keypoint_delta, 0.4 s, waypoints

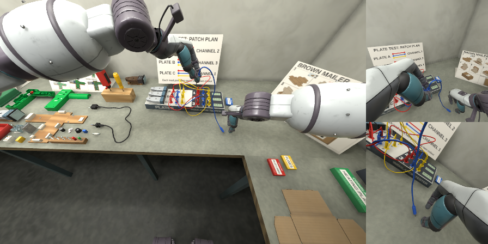R 250 516 389, 3 99 -10, 15 9 98, 15, tips 21 34 153, 23 83 155, 9 55 93. L 52 246 426, 54 83 -12, -23 1 -97, 0, tips 22 -44 153, 25 -70 155, 9 -56 79. Base. Camera 1351, 0 78 63, 100 0 0

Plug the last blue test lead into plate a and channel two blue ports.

R480512508493495483513499486t500500500i500501500m500500500 L500498500499499496501499504t503484495i503515494m500501501 B500500500
